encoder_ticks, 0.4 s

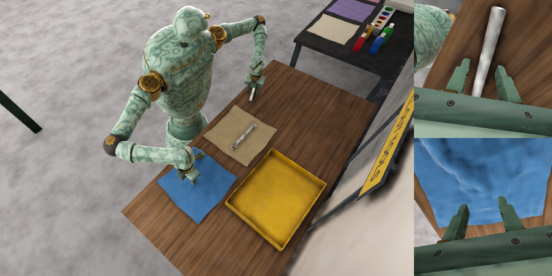R joints 81 75 -73 110 -130 110 -92, 448 -399 105, 0 0 -100, 100 0 0, 48. L joints 76 79 -91 137 96 -91 19, 326 316 20, -1 0 -100, 93 38 -1, 42. Torso joints 264. Base. Camera 831 -649 1106, -39 39 -83, 76 65 -5
2974,2901,1222,3294,565,3295,1005,48,2916,2952,1014,3606,3138,1009,2269,42,264,0,0,2048

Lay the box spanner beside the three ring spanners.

2974,2901,1222,3294,565,3294,1005,48,2904,2947,1009,3599,3116,1023,2266,42,264,0,0,2048
